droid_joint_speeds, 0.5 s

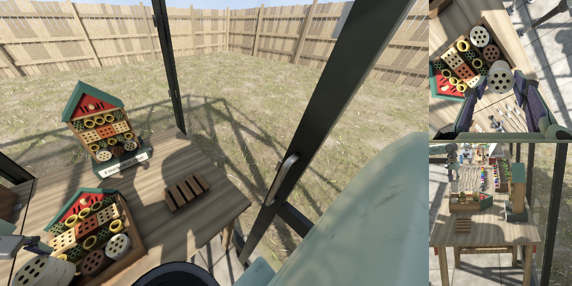R joints -108 106 61 128 59 102 94, 472 204 204, 0 0 -100, -86 51 0, 52. Torso joints 584. Base. Camera 223 -50 563, 61 -45 -65, -59 -80 0

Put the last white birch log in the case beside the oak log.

[-0.03, -0.04, 0.05, 0.05, 0.06, -0.03, 0.01, 0.61, 0.001, 0.000, 0.000, 0.000]
